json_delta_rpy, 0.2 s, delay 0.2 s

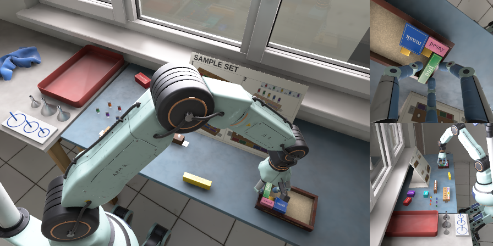R 319 -431 45, 1 -4 -100, 4 100 -4, 37, tips 0 -28 147, 21 13 146, -22 13 146. Base. Camera -130 -317 830, 57 24 -78, 41 -91 2

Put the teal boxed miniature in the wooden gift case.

{"arm": {"position": {"x": 0.0, "y": 0.1, "z": 17.0}, "grip": 0.34, "thumb": {"thumb_x": 0.0, "thumb_y": -6.9, "thumb_z": 0.3}, "index": {"index_x": 6.6, "index_y": 2.9, "index_z": 0.0}, "middle": {"middle_x": -7.2, "middle_y": 2.8, "middle_z": 0.0}}}
